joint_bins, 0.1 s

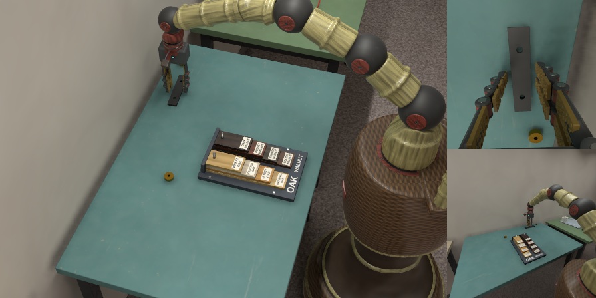R joints 25 54 6 56 0 64 78, 751 -334 27, 0 0 -100, 97 -23 0, 46. Torso joints 158. Base. Camera 580 1215 1487, 1 -65 -76, -100 0 -1

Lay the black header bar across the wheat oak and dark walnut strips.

128 128 128 128 128 128 128 12 128 128 128 128
